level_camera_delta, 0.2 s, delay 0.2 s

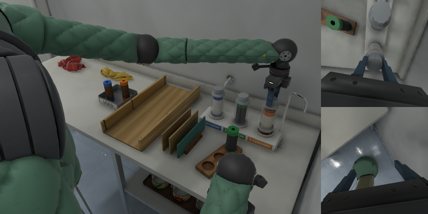R 144 673 391, 0 100 0, 57 0 -82, 110. L 412 593 853, 0 100 0, 68 0 73, 41. Base. Camera 804, -3 58 82, 100 6 0

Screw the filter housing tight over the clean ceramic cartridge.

L500515499500500500490
